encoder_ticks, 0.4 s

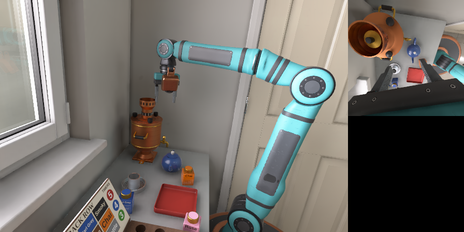R joints -8 -14 101 0 93 -129, 501 63 338, 0 0 -100, -68 -74 0, 70. Camera -66 806 558, 54 -79 -30, -81 -58 8
1955,1886,3197,2047,3107,577,70

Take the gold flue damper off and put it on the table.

1971,1994,3061,2048,3136,484,32
